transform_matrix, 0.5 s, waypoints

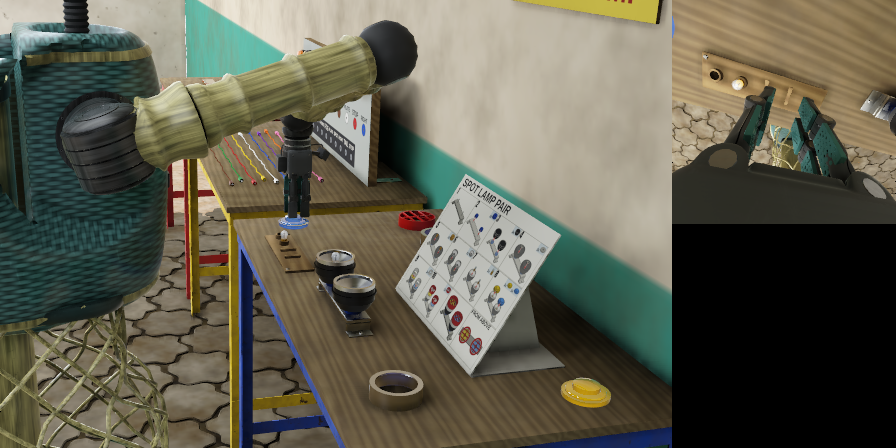R 559 251 132, 1 0 -100, -11 -99 0, 34. Base. Camera -110 -1659 751, 36 88 -31, 93 -37 3
matrix: 0.994 -0.105 0.005 0.559 -0.105 -0.994 0.000 0.251 0.005 0.000 -1.000 0.132; gripper: 0.034
base: 0.000 0.000 0.000

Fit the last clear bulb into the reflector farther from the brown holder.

matrix: 0.994 -0.106 0.011 0.559 -0.106 -0.994 0.008 0.339 0.010 -0.009 -1.000 0.089
